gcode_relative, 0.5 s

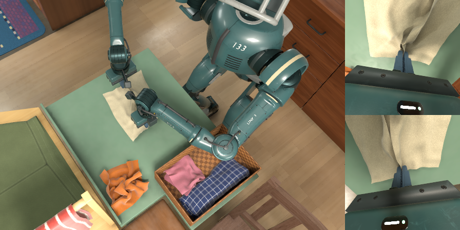R 437 -201 13, 0 0 -100, 100 -4 0, 2. L 461 0 13, 1 -1 -100, -100 3 -1, 3. Base. Camera 734 437 1212, -28 -31 -91, -79 61 4

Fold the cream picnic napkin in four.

T1 G91 G1 X0.1 Y-1.1 Z11.1 A0.2 B-0.3 C-0.5 S0.0
T2 G91 G1 X1.0 Y0.4 Z13.1 A0.1 B0.2 C-0.1 S0.0
